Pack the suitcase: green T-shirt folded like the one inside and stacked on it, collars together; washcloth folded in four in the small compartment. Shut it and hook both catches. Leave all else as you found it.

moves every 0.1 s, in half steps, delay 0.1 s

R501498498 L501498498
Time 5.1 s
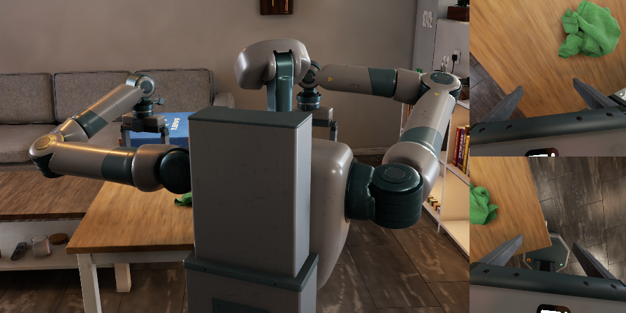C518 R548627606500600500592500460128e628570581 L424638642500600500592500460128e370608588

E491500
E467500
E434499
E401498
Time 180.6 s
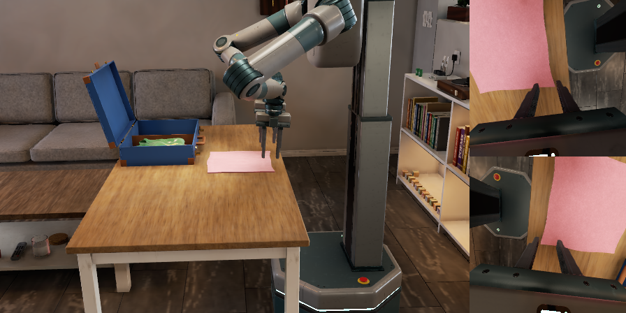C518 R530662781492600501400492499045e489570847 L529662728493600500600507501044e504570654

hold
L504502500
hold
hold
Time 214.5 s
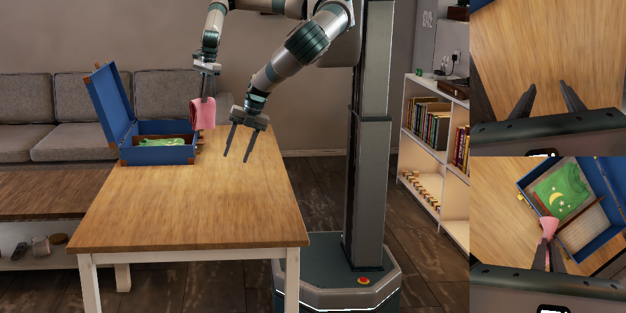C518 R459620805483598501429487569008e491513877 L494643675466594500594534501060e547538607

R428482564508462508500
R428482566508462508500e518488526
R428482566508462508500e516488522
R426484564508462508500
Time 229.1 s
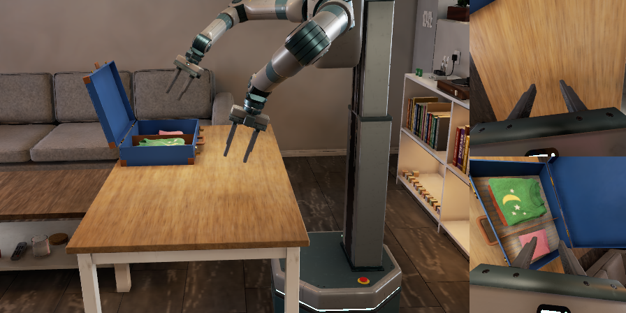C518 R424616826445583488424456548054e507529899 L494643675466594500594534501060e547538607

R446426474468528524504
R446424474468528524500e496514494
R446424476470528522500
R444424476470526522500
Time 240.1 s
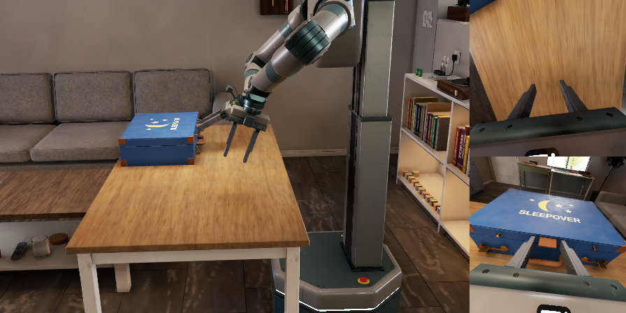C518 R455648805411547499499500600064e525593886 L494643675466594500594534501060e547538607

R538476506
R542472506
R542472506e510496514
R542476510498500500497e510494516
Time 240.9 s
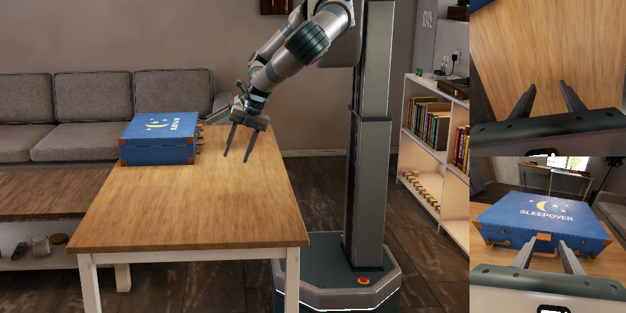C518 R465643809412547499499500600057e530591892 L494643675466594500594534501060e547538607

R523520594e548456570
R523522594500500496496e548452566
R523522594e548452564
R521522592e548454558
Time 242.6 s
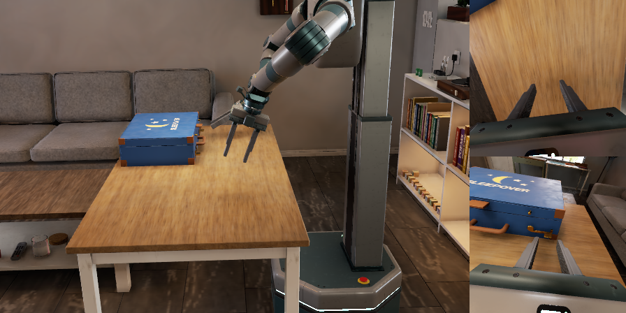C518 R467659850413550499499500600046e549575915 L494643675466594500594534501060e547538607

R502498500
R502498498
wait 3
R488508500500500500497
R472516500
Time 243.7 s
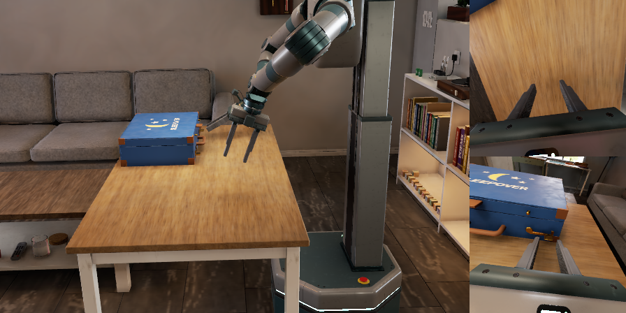C518 R461663850413550499499500600043e546577913 L494643675466594500594534501060e547538607

R474514500
R476512500e482506486
R484508500e484502490
hold
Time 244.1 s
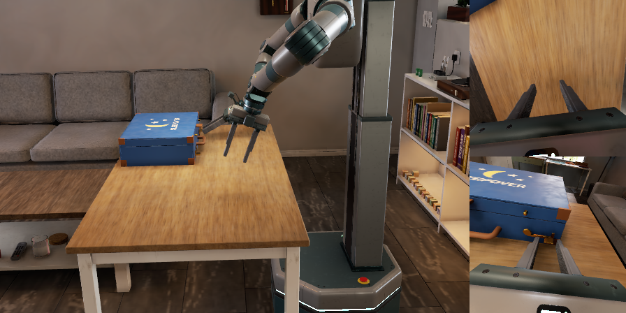C518 R457666850413550499499500600043e544579911 L494643675466594500594534501060e547538607

hold
hold
hold
R502498500500500500496
hold
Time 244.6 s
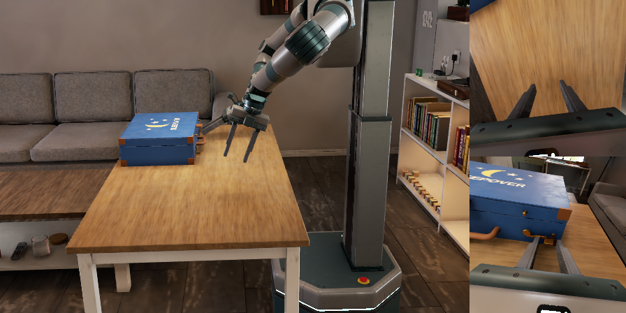C518 R456666850413550499499500600042e543579910 L494643675466594500594534501060e547538607

R502498500500500500496
hold
R502498500500500502496
hold
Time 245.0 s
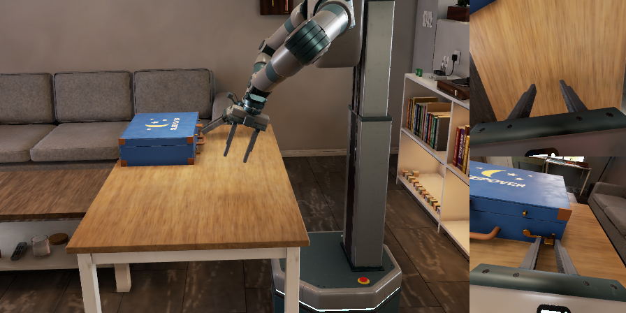C518 R456666850413550499499500600030e543579910 L494643675466594500594534501060e547538607

R502498500500500500496
hold
R502498500500500500496
hold
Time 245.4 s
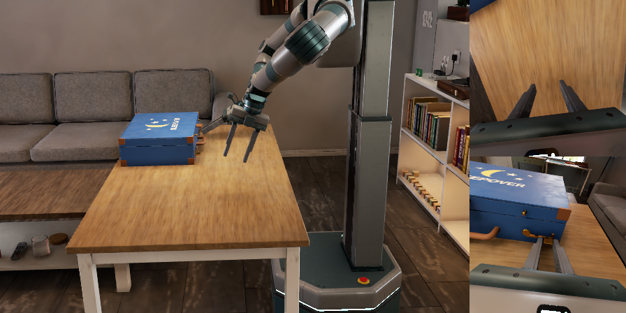C518 R456666850413550500499500600025e543579910 L494643675466594500594534501060e547538608

R502498498500500500496
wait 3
R502496498506500500500
R502492500512500500500
R502488500522500500500
R502482500530500500500
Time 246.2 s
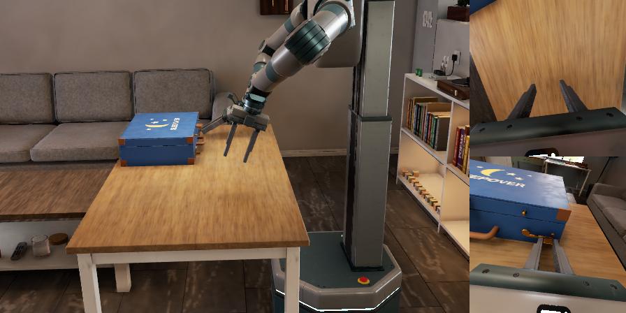C518 R456666850413550501499497600025e543579910 L494643675466594500594534501060e547538607

R502480500534500500500
R502478498536498500500
R502478498538498502500e470506478
R502478496538498502500
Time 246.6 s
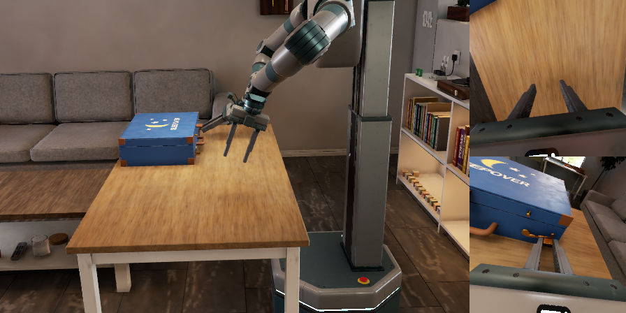C518 R456663851414549509500481598025e540580908 L494643675466594500594534501060e547538607

R502478496538500502500
R502478494538500500500
R502478494538500500500
R502478494538500500500
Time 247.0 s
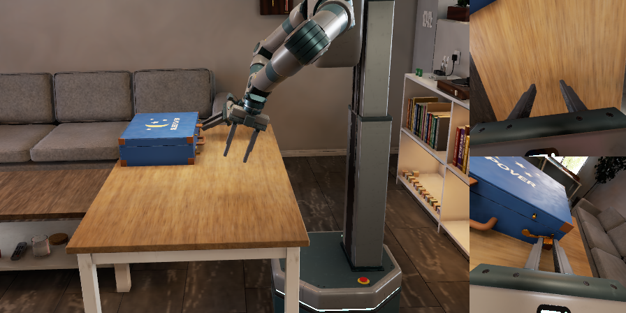C518 R456660850413546519500461592025e536581904 L494643675466594500594534501060e547538608

R502478492538498500500
R502478492538498500500e470514468
R502478490538498500500e468514466
R502480490538500500500e468514464
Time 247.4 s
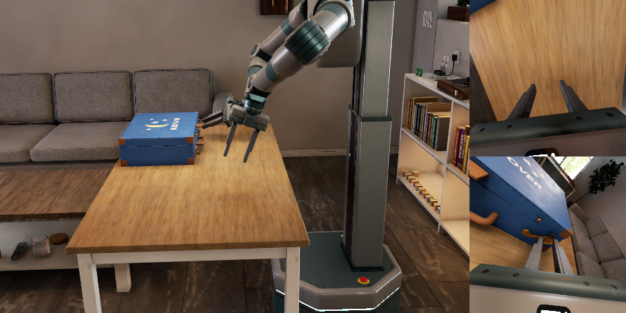C518 R456657850413541528500442582025e532584900 L494643675466594500594534501060e547538608

R502480488538500502500
R502480488538500502500
R502480486538500502500
R502482486538498500500
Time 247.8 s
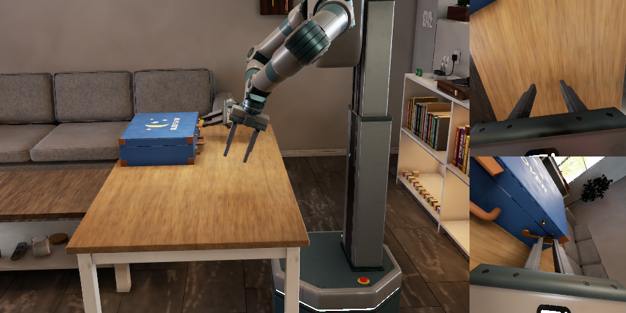C518 R456654848413534536500427568025e527586894 L494643675466594500594534501060e547538607

R502482486538500500500
R502484486538500500500e472514460
R502484486538500500500e472512458
R502484484538500500500
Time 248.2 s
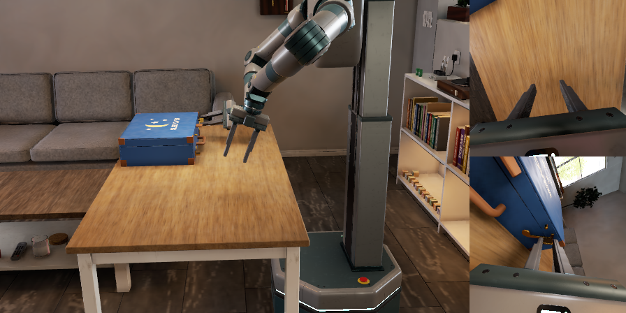C518 R456652846413525543500414551025e524589888 L494643675466594500594534501060e547538607

R502486484538500500500e486520462
R502486484538500500500e500528466
R502486484536500502500e510534470
R502488482536500502500e514536472
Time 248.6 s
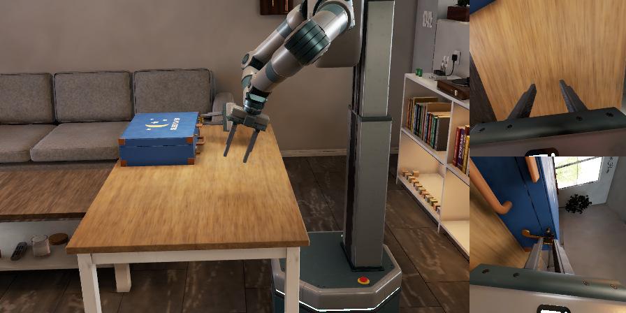C518 R456650843413516547500405532025e521592882 L494643675466594500594534501060e547538607

R502488482536500502500e516536474
R502488482536500502500e518536474
R502490484532500500500e516530478
R502492488526500500500e514524482
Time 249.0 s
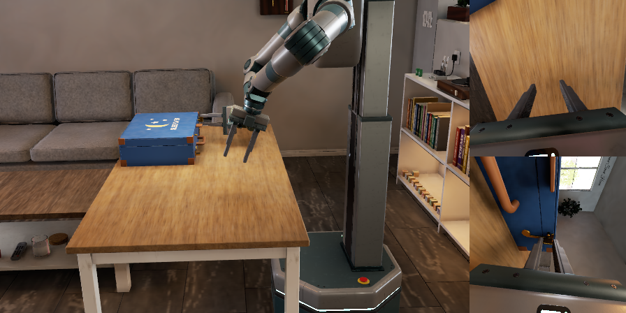C518 R456649841413506549500401512025e524598878 L494643675466594500594534501060e547538607

R502494492
R502494496
R502494498504498502500
R502494498
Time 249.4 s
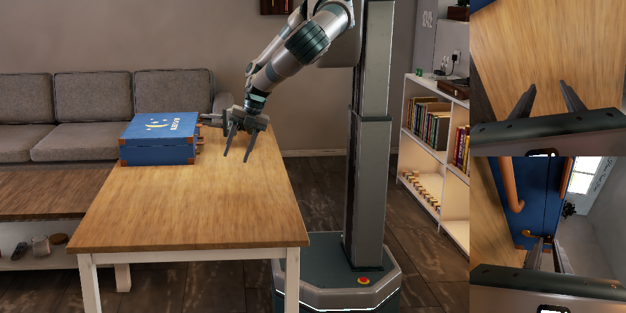C518 R456648839413501550499400501025e526601875 L494643675466594500594534501060e547538607

hold
hold
R502496498
R502496496e510508498
R502496494e514512498
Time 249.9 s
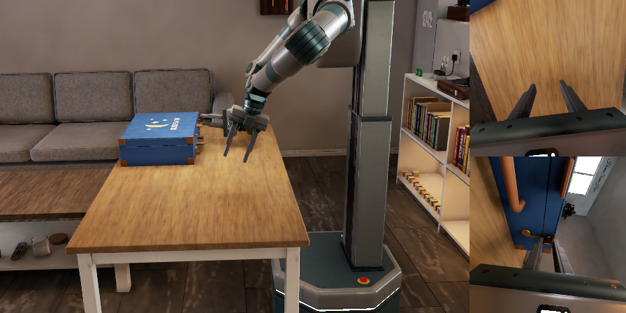C518 R456648839413500550500400500025e526601875 L494643675466594500594534501060e547538607

R500494494e516512500
Re512508500
hold
hold
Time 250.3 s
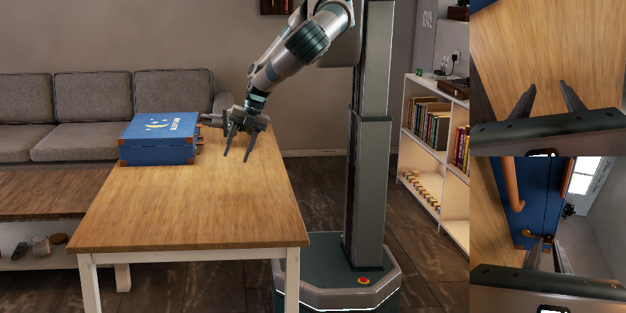C518 R456648838413500549500400500025e528603875 L494643675466594500594534501060e547538607

hold
hold
hold
Re506504502
R500496500500500502517
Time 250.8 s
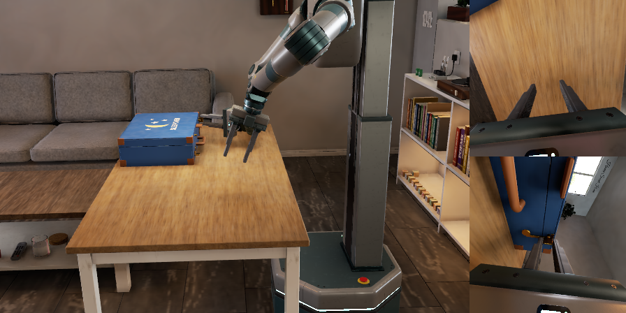C518 R456648838413500549500400500024e529603875 L494643675466594500594534501060e547538608

Re516510504
R502496502e516510504
hold
R510500500
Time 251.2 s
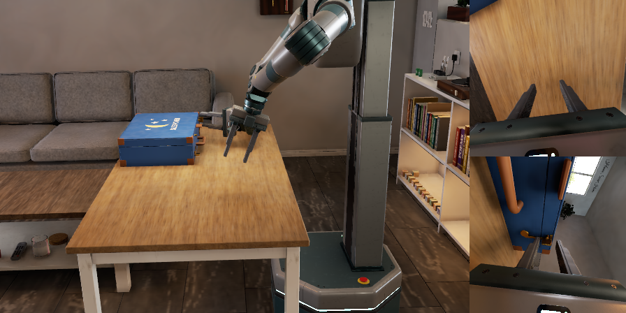C518 R456648838413500549500400500041e530604876 L494643675466594500594534501060e547538607

R518498494e526516500
R528498488e538524500
R536498484e548530498
R538496482e550532496
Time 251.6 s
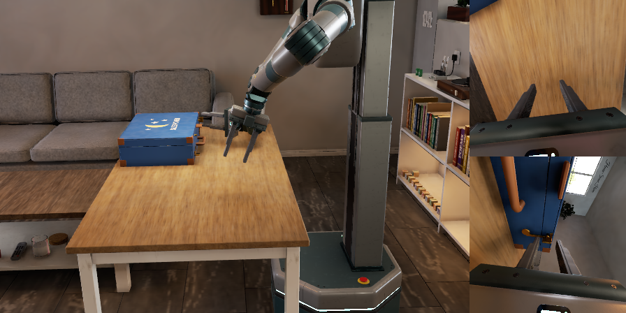C518 R459648837413500550500400500041e534606876 L494643675466594500594534501060e547538607

R538494482e552532496
R532496486e544526496
R522496492e530518498
hold
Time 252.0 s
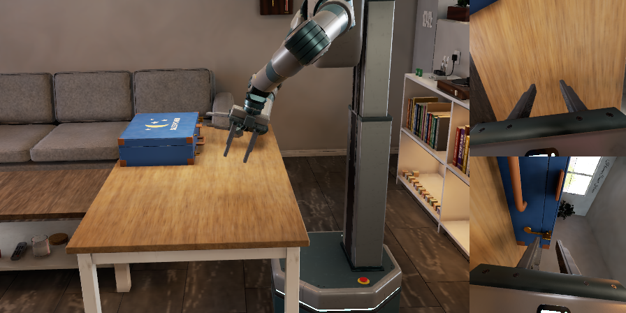C518 R464647834413500549500400500041e542611875 L494643675466594500594534501060e547538607

hold
hold
hold
R506500484486500500500e514510492
R510500468472500500500e530520484
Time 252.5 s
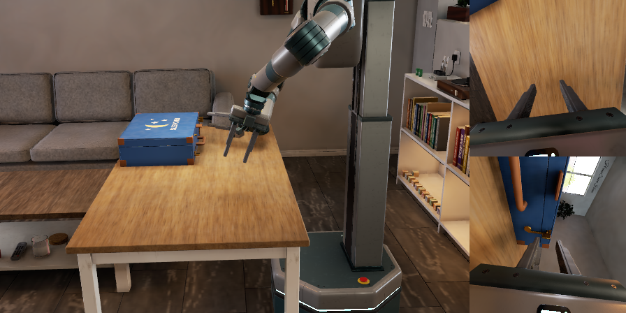C518 R465647834413500549500400500041e544613875 L494643675466594500594534501060e547538607

R514498454460500500500e544530476
R514498448456500500500e550534472
R516498446456500500500e554536470
R514498448456500500500e552534468
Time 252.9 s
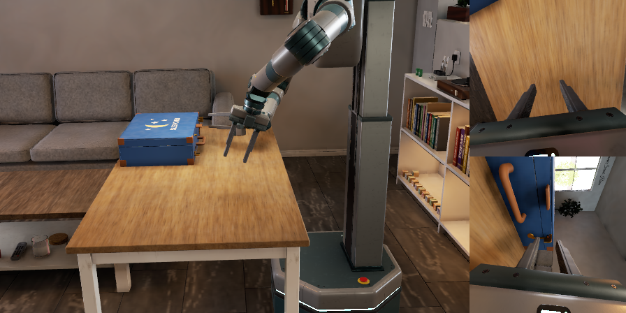C518 R467647826413510549500402520041e549616872 L494643675466594500594534501060e547538608

R514496448456500500500e542530470
R514496446456498500500e530522472
R514496446454498502500e520518474
R514496444454500502500e516514476
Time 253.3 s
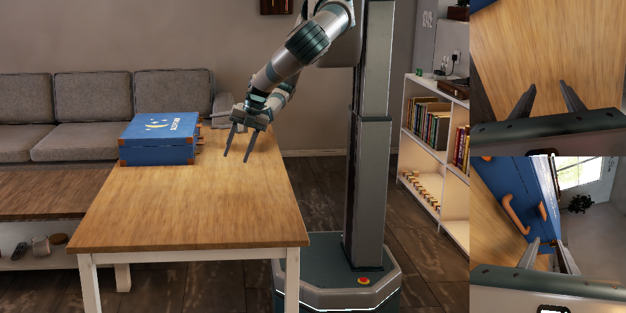C518 R469647818413522544499410543041e556621867 L494643675466594500594534501060e547538608

R514498446454500500500
R516496444456500500500
R516498444456500500500
R514498442456500500500
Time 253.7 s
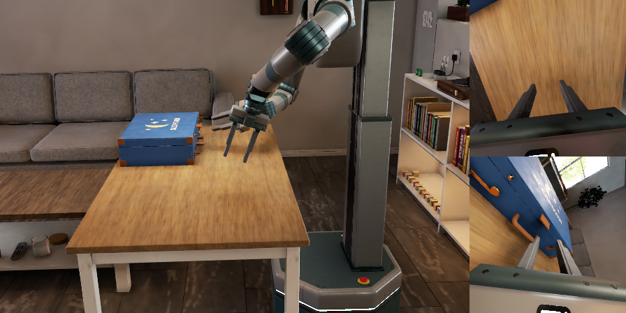C518 R471647809413532538499423564041e559624863 L494643675466594500594534501060e547538608

R508506432456500500500e508514468
R501514422456500500500e504514458
R495522416456500500500e500516450
R493528410456498500500e502516446
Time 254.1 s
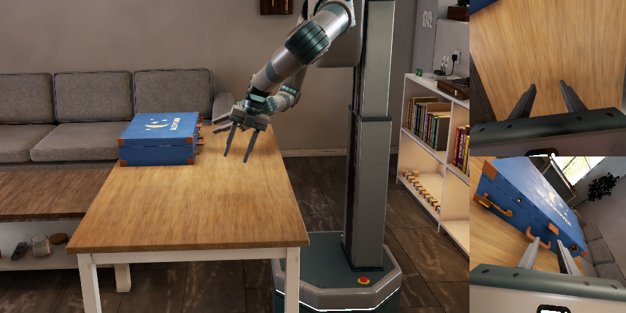C518 R472648798413540529499441581041e561626858 L494643675466594500594534501060e547538608

R493528408456498500500e502516446
R493528408456500500500e504514446
R493526408456500500500e504512446
R493528408456500500500e504510448
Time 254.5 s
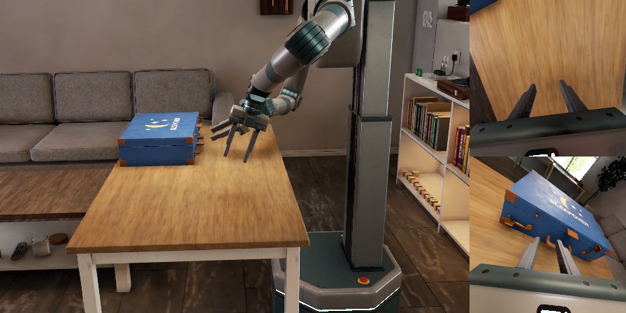C518 R470653783413546519500461592041e562629849 L494643675466594500594534501060e547538608

R493526408456498500500e504510450
R493526408458498500500e504508452
R493526408458498500500e504508452
R493524412458498500500e502506454
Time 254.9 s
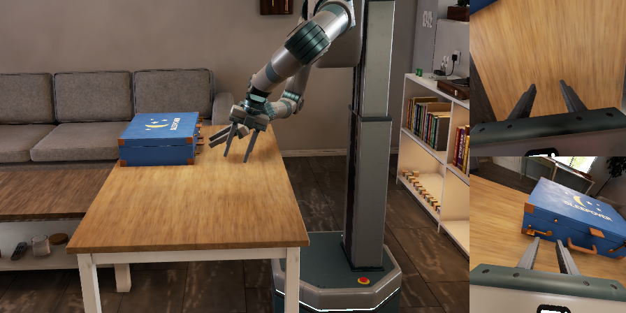C518 R468657768413549508499484599041e563630841 L494643675466594500594534501060e547538608

R494516436
R498508464482498500500
hold
hold
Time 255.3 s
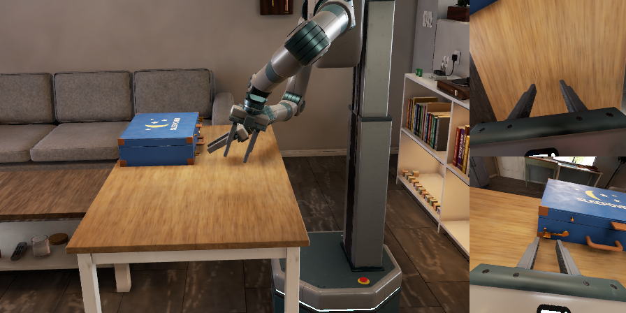C518 R467660759413550500499499600041e563631835 L494643675466594500594534501060e547538608

hold
hold
R486506500
R472514500500502500500
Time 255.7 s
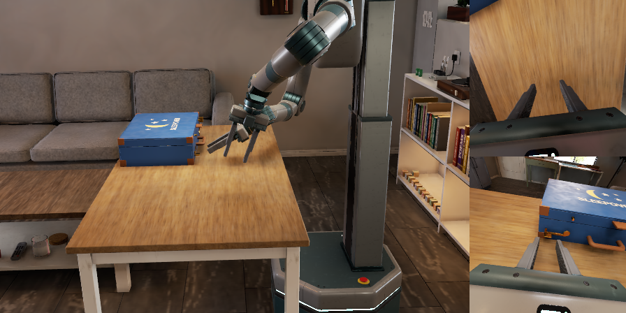C518 R467660758413550499499500600041e563631835 L494643675466594500594534501060e547538608

R458520500
R456520498
R462520500
R468516500
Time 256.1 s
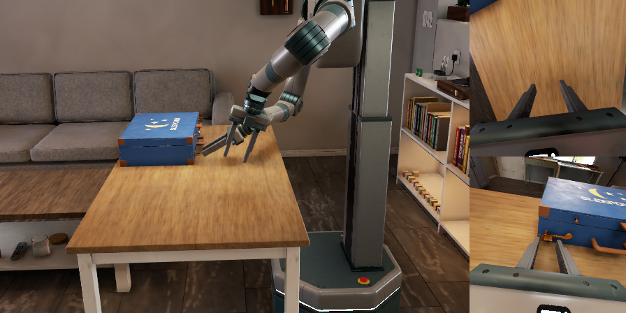C518 R461663758413550500500500600041e560631833 L494643675466594500594534501060e547538608

R474514502
R478512502e478494498
R484508502
hold
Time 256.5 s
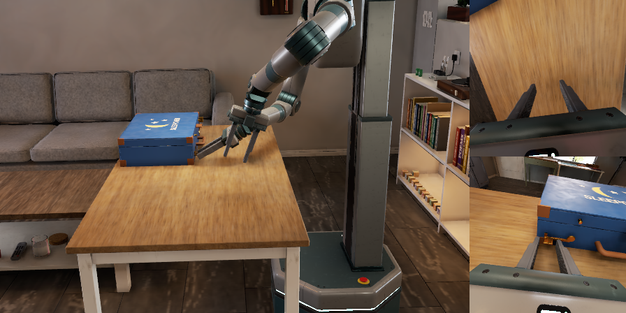C518 R457666758413550500500500600041e557630832 L494643675466594500594534501060e547538608

hold
hold
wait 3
R502498502500500500496
hold
